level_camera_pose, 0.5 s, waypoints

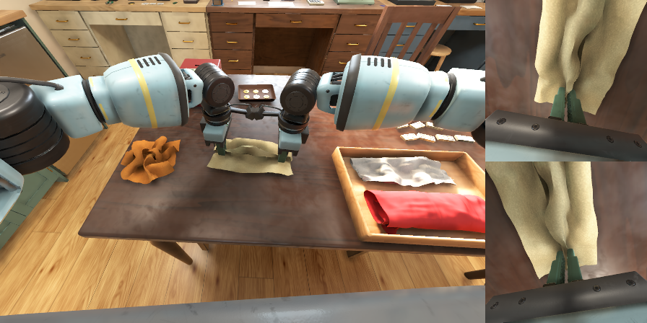R 116 410 339, -1 100 2, 15 -2 99, 7. L -62 410 367, 0 100 2, -16 2 -99, 7. Base. Head -3 52. Camera 424, 0 79 62, 100 0 0
R529603335499600502515498599007 L484603342500600502484502401007 B500500500 E500500

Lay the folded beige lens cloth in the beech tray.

R529603335499600500515500599007 L484602342500600500484500401002
